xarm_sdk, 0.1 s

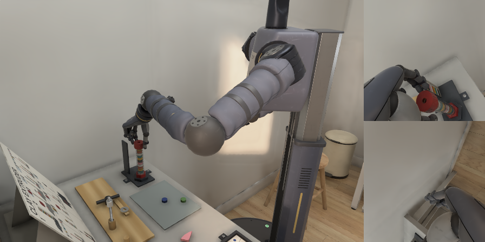R 272 -201 96, 94 32 11, 20 -25 -95, 96, tips 15 -12 123, 21 106 124, 4 106 125, -13 107 122, -28 104 102. L 529 115 166, 0 0 -100, -78 62 0, 48, tips 15 -15 124, 24 -78 125, 7 -79 126, -10 -41 65, -22 -39 59. Base. Camera 279 1027 638, 9 -92 -38, -100 -10 0
right.set_servo_cartesian([272.1, -201.1, 95.7, -83.1, -17.2, -73.4])
right.set_gripper_position(850)
right.move_thumb(15.0, -12.0, 123.1)
right.move_index(21.1, 105.7, 124.2)
right.move_middle(4.0, 106.3, 125.3)
right.move_ring(-12.5, 106.7, 121.6)
right.move_little(-28.1, 104.4, 102.2)
left.set_servo_cartesian([529.0, 114.8, 166.1, 179.8, 0.0, -128.5])
left.set_gripper_position(424)
left.move_thumb(14.6, -15.3, 124.3)
left.move_index(23.9, -77.9, 125.2)
left.move_middle(6.5, -78.5, 125.5)
left.move_ring(-10.0, -40.8, 64.9)
left.move_little(-21.6, -39.4, 59.0)
base.move(0.0, 0.0, 0.0)

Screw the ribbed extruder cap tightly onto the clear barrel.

right.set_servo_cartesian([272.1, -201.3, 95.5, -83.1, -17.2, -73.5])
right.move_thumb(14.9, -12.0, 123.1)
left.set_servo_cartesian([530.8, 115.9, 166.0, 179.8, 0.0, -104.5])
left.set_gripper_position(423)
left.move_thumb(14.6, -15.6, 124.3)
left.move_index(23.7, -77.8, 125.2)
left.move_middle(6.5, -78.6, 125.5)
left.move_ring(-9.9, -39.8, 65.9)
left.move_little(-20.8, -39.5, 59.3)
base.move(-0.3, 0.0, 0.0)
